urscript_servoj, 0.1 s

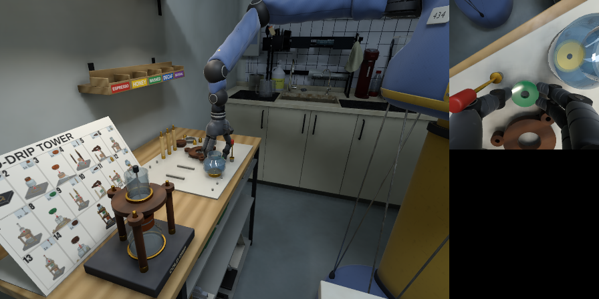R joints 90 54 -123 102 -58 -7 111, 679 -414 34, 0 0 -100, 90 43 0, 43, tips 0 -34 176, 15 32 178, -15 32 178. Torso joints 840. Base. Camera 873 518 492, -21 -89 -40, -97 23 1
servoj([1.5696, 0.9399, -2.1396, 1.7830, -1.0137, -0.1174, 1.9371])
rq_move(182)
set_thumb([0.000, -0.034, 0.176])
set_index([0.015, 0.032, 0.178])
set_middle([-0.015, 0.032, 0.178])
set_torso([0.840])
set_base([0.000, 0.000, 0.0000])

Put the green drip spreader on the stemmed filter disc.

servoj([1.6089, 0.9519, -2.1391, 1.8107, -1.0442, -0.1030, 1.9523])
rq_move(207)
set_thumb([0.000, -0.018, 0.172])
set_index([0.015, 0.019, 0.175])
set_middle([-0.015, 0.020, 0.175])
set_torso([0.842])
set_base([0.000, 0.000, 0.0002])
